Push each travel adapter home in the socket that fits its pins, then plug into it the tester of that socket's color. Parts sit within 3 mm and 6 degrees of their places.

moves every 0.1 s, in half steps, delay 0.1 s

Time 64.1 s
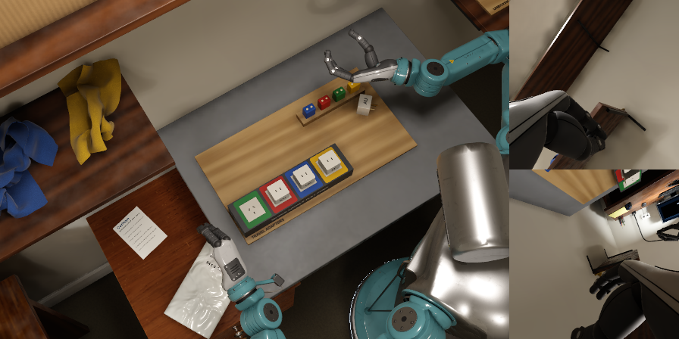C567 R535811459436473572423528443058t515511624i521583626m504583625e647827469 L457821349440537571514592464000t513458623i522450626m504450625e514825239

R513536518473516474500
R513536516475516472500
R513534514475514472500 Lm500501500
R512534512473512472500
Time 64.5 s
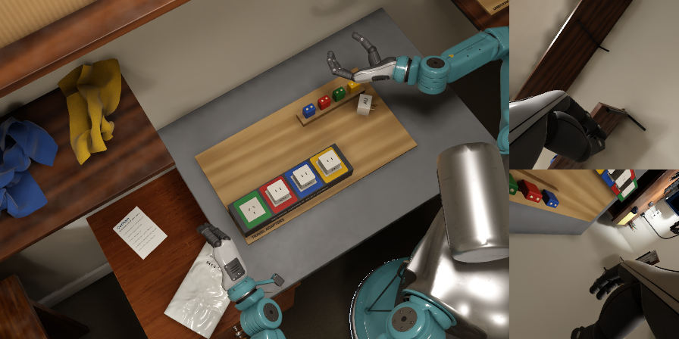C567 R538819463442499582423533446058t515511624i521583626m504583625e645825470 L457821349440537571514592464000t513459623i522450625m504450625e514825239

R514536512473512472500
R514536512474512470500
R514536510474510470500
R514536508474508470500
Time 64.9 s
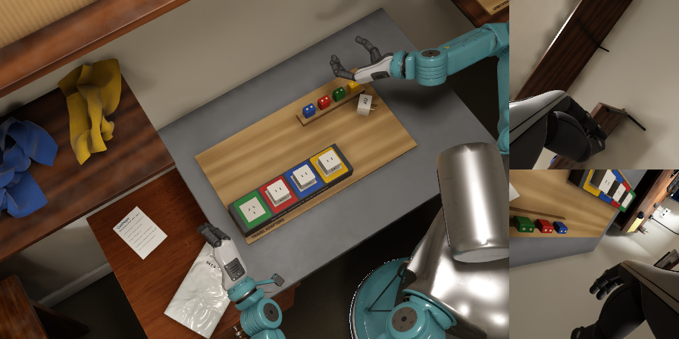C567 R541828466452526584426539445058t515511624i521583626m504583625e642823470 L457821349440537571514592464000t513459623i522450625m504450625e514825239

R513536506474508470500
R511536506474508470500
R511536506472506470500
R513534504472504470500
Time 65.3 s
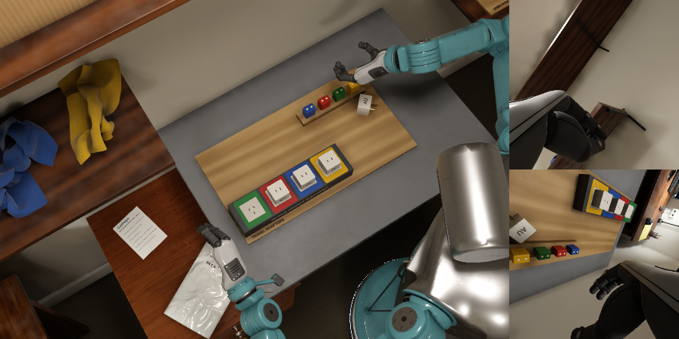C567 R545836467464551578432543441058t515511624i521583626m504583625e638822471 L457821349440537571514592464000t513459623i522450625m504450625e514825239

R514534501472502470500
R513536502472502470500
R513534502472502470500
R512532500472500470500
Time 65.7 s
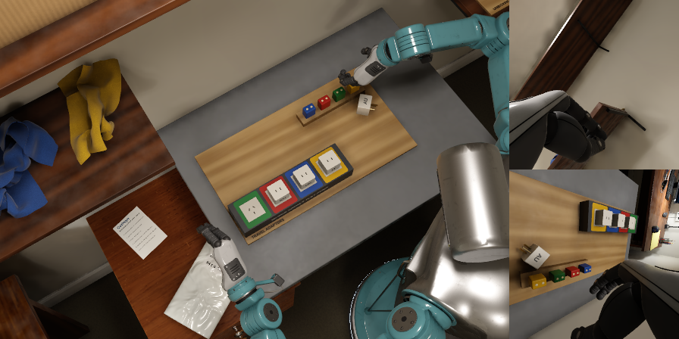C567 R548844467478572566441544433058t515511624i521583626m504583625e633822471 L457821349440537571514592464000t513459623i522450625m504450625e514825239

R512532498473498472500
R510532498471496473500 Lt502498500
R512532498471496473500
R511532496471496475500 Li500501499
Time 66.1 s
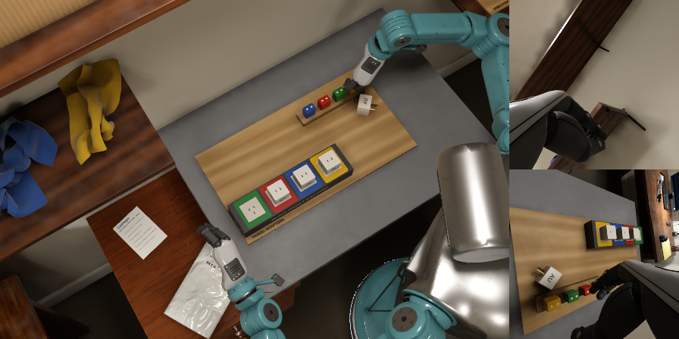C567 R551852466493587549451540423058t515511624i521583626m504583625e629823471 L457821349440537571514592464000t513459623i522450625m504450625e514825239

R511532494469494475500
R511532494469492475500
R511532494469492477500
R509530496470492479500
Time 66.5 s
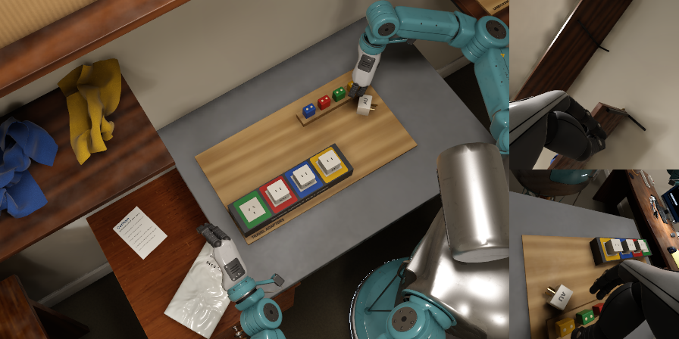C567 R554859463507595529462529412058t515511624i521583626m504583625e623826470 L457821349440537571514592464000t514458623i522450625m504450625e514825239

R508532497468490479500e473510495
R506532497466488482500
R506532499466488482500
R504534499469488483500
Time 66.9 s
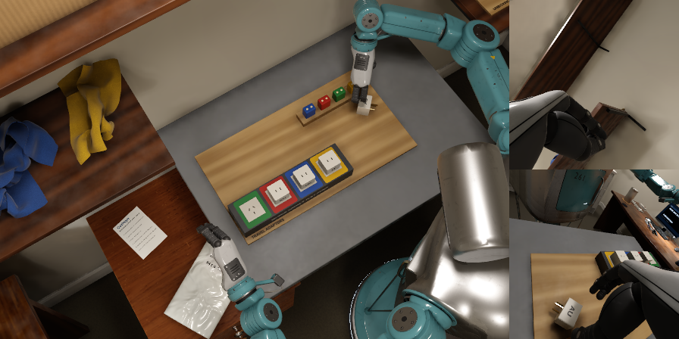C567 R556865462519598506472512405058t515511624i521583626m504583625e617829469 L457821349440537571514592464000t514458623i522450625m504450625e514825239

R502538500475490488500
R502540498484494493500
R502528498493498497500
hold
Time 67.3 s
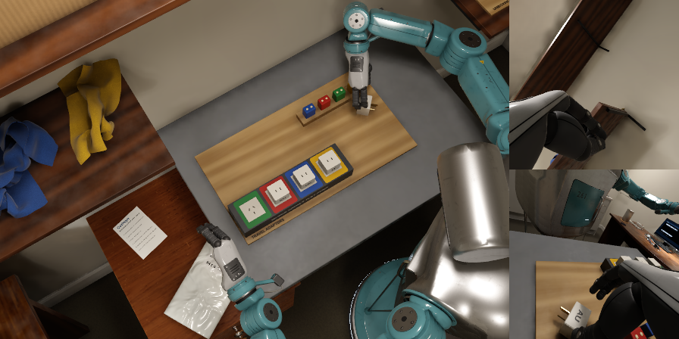C567 R557873461525597495477501403058t515511624i521583626m504583625e612833467 L457821349440537571514592464000t514458623i522450625m504450625e514825239

R500500502500500500500
hold
R500500500
R502512498
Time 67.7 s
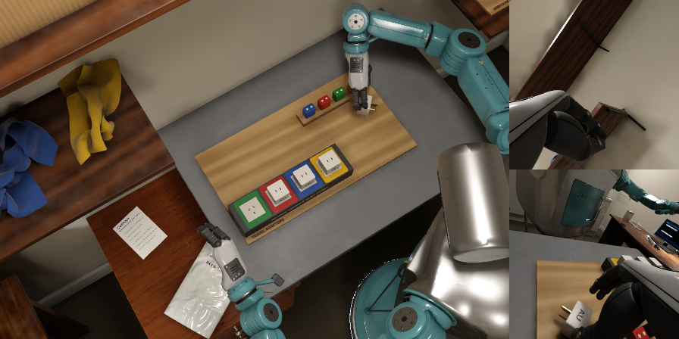C567 R557873461525597494477500403058t515511624i521583626m504583625e612834467 L457821349440537571514592464000t514458623i522450625m504450625e514825239

R502532498500502500500
R502546498
R500548498
R500540500
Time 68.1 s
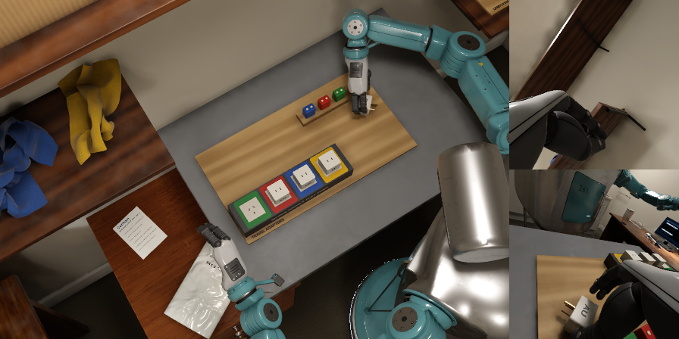C567 R557881461525597494476500403058t515511624i521583626m504583625e613837467 L457821349440537571514592464000t514458623i522450625m504450625e514825239

R500532500
R500522500
hold
hold
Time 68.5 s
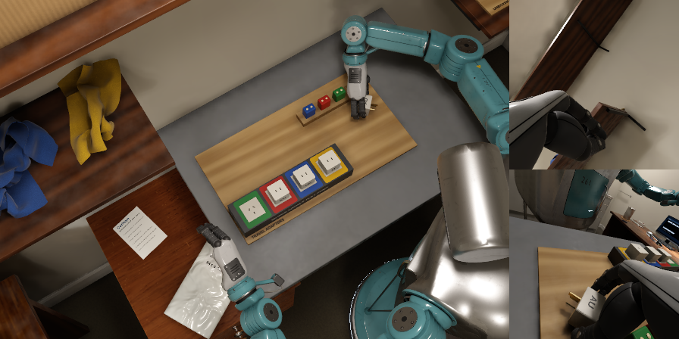C567 R557885461525597494476500403058t515511624i521583626m504583625e613839466 L457821349440537571514592464000t514458623i522450625m504450625e514825239

hold
Rt500506500i500495500m500495500
hold
Ri500495500m500495500
Rt500504500i500495500m500495500
Rt500504500i500495500m500495500
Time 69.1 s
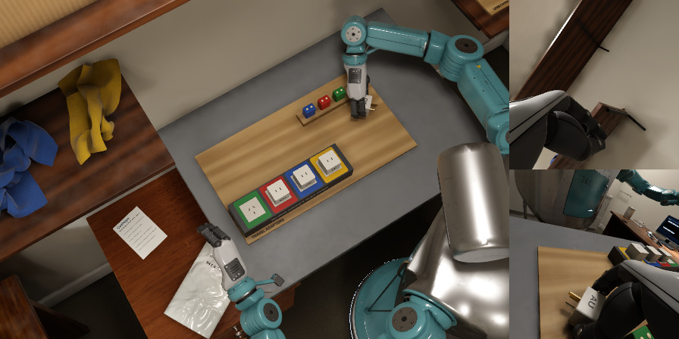C567 R557885461525597494476500403047t515516624i521578626m504578625e613839466 L457821349440537571514592464000t514458623i522450625m504450625e514825239

Ri500495500m500495500
Rt500504500i500494500m500495500
Ri500496499m500499499
Rt501515497i500491498m500497499
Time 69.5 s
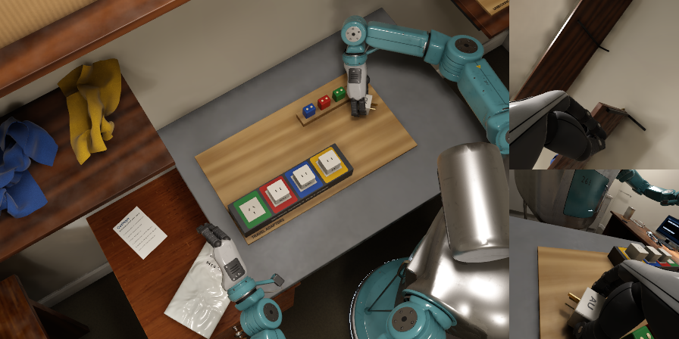C567 R557885461525597494476500403041t515517625i521573626m504573625e613839466 L457821349440537571514592464000t514458623i522450625m504450625e514825239

Rt502525494i499486496m500494498
R500486498t502527493i499484496m500493498
R497460494t502527493i499482496m500490498
R490438488503502506500e505472507
